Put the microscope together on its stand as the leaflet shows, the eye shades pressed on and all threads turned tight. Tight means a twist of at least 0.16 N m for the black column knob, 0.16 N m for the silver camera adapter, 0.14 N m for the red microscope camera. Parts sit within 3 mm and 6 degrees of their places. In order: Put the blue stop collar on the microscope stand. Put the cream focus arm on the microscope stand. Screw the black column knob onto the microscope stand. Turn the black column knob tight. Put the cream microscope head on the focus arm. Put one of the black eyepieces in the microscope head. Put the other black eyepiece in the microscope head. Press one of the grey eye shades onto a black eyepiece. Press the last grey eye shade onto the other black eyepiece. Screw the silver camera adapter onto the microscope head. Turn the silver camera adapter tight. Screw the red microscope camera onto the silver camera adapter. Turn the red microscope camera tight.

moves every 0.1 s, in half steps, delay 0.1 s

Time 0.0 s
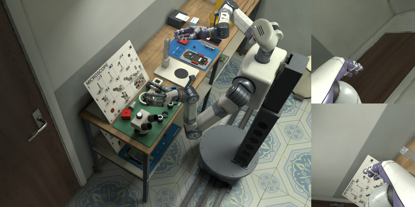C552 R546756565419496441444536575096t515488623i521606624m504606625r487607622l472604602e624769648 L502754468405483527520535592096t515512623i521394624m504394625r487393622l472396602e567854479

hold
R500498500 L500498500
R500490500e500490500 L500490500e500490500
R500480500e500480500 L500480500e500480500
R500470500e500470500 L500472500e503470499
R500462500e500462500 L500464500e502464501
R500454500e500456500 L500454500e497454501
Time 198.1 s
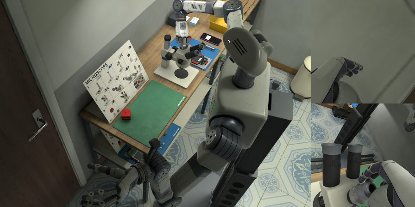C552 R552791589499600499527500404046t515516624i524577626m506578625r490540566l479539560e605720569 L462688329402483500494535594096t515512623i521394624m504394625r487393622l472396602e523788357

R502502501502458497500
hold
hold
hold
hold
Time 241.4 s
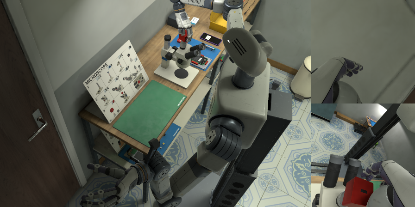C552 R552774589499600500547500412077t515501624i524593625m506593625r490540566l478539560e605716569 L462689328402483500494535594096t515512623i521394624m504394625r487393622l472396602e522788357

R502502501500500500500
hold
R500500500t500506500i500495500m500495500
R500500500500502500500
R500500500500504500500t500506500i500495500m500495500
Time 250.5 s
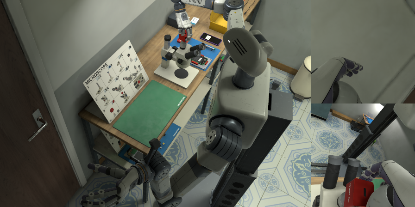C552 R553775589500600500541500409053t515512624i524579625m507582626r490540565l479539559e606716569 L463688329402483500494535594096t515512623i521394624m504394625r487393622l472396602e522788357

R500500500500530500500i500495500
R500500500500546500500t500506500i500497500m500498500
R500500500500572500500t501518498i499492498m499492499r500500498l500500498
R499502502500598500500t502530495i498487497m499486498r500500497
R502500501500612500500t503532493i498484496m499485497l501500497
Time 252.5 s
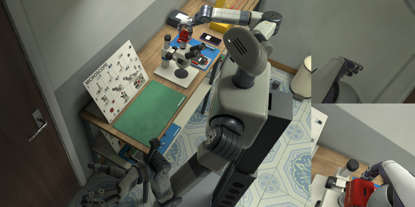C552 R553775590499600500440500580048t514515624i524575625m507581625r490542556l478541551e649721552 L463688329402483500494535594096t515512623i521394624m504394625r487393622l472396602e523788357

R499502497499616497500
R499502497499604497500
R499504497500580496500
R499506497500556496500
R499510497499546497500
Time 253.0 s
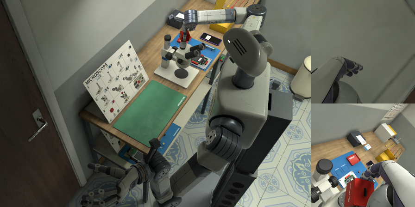C552 R553775590498600500521500598048t515515624i524575625m507581625r490543556l478542551e632720562 L462688329402483500494535594096t515512623i521394624m504394625r487393622l472396602e522788357

R498512499497544498500
R498514499497542498500
R498516499498542496500
R498514499498542496500
R498514499498544496500
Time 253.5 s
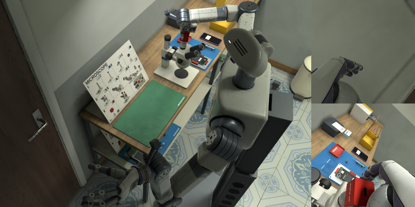C552 R553775589498600501555500584048t514515624i524575625m507581625r490543556l478542551e622719566 L463688328402482500494534594096t515512623i521394624m504394625r487393622l472396602e522788357

R498514499497542498500
R498514499497544498500
R498514499497544498500
R498514499498536496500
R498514499499520497500
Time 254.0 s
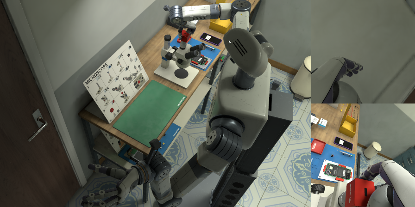C552 R553775589499600501581501558048t513515624i524575625m508582625r490543556l478542551e614718568 L463688328402482500494534594096t515512623i521394624m504394625r487393622l472396602e522788357

Rt508531492m498483496
hold
hold
Rt509531492
hold
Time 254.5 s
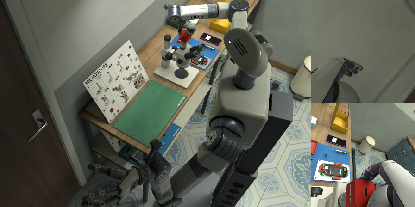C552 R553776589499600501586500551048t512515624i524574625m508582625r490543556l478542551e612718568 L463688328402482500494534594096t515512623i521394624m504394625r487393622l472396602e522788357

R498514499497498498500t505516498i499491499m499491499
R498514499497490498500t499500500i500499500m500499500
R498512499498484499500t500498500i500502500m500502500
R499508502498484499500t499496500i500504500m500504500
R498496499498488499500t501489500i500512500m500510500r500499502l500499501
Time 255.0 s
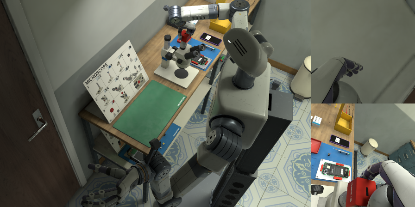C552 R553777589499600501582500557051t511514624i524577625m508584625r490543556l478542551e613718568 L463688329402483500494535594096t515512623i521394624m504394625r487393622l472396602e522788357

R498488499500492500500t502485500i499517500m499513500r500496504l501498505
R501488498t503490500i499513500m499507500r500499505l500499503
Ri499506500m499500500r500499503l501498505
Rr500501504l500499504
Ri500499500m500498500
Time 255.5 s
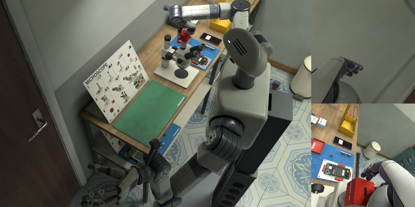C552 R553775589499600500579500561077t514501624i523593626m507593625r490541561l478540556e614718568 L463688328402483500494535594096t515512623i521394624m504394625r487393622l472396602e522788357

Rr500501503
Rr500500502l501500501
Rl501500501
R500498500t501497500i500504500m500504500
R500492500505500503500r500499501
R501482498509500508500
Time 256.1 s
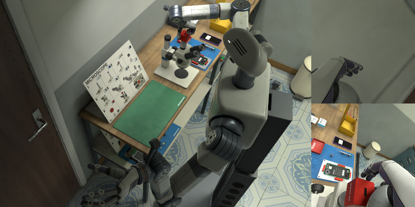C552 R553775589499600500579500561078t514500624i523593626m507593625r490541565l479539559e614718568 L463688329402483500494535594096t515512623i521394624m504394625r487393622l472396602e522788357

R502470497518500513500
R503460495522500518500
R504454493525500520500
R504450493525500520500
R505448491527498521500
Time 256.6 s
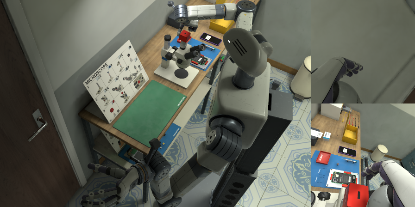C552 R553766589487598517579500561083t515498624i523596626m507596625r490540566l479539559e620718567 L463688329402483500494535594096t515512623i521394624m504394625r487393622l472396602e522788357

R505446487527494521500
R508448482527490521500
R509452477526486522500
R511456474524484521500e551512477
R509458473523482520500e551516477
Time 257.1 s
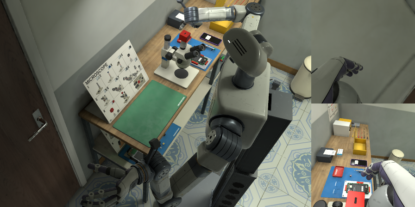C552 R554753586467587536574500567083t515498624i523596626m507596625r490540566l479539559e630719563 L463688329402483500494535594096t515512623i521394624m504394625r487393622l472396602e522788357

R508462475521484519500
R508470479518486517500
R506476485512490514500
R503482490508492510500
R501490494504496505500
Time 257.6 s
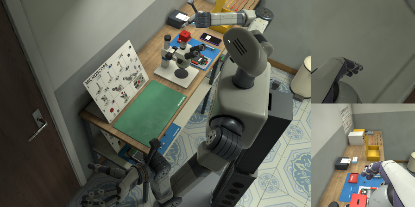C552 R555745581451576543566500575083t515498624i523596626m507596625r490540566l479539559e640722558 L463688329402483500494535594096t515512623i521394624m504394625r487393622l472396602e522788357

hold
hold
hold
hold
hold
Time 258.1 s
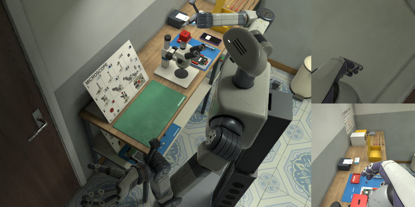C552 R555744580449574544565500576083t515498624i523596626m507596625r490540566l479539559e642722557 L462688329402483500494535594096t515512623i521394624m504394625r487393622l472396602e522788357

hold
hold
hold
hold
hold
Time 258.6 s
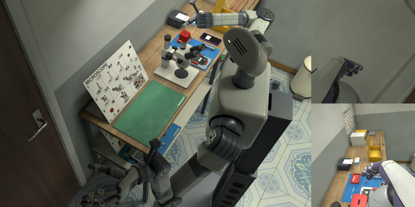C552 R555744580449574544565500576083t515498624i523596626m507596625r490540566l479539559e642722557 L463688329402483500494535594096t515512623i521394624m504394625r487393622l472396602e522788357

done
